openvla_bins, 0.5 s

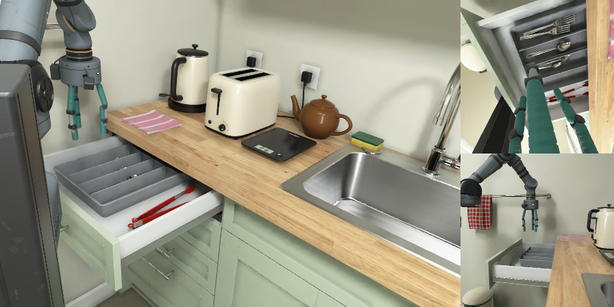R -407 -68 1031, -10 89 44, 27 -41 87, 77. Base. Camera 1407, 9 -89 -44

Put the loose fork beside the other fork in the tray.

done
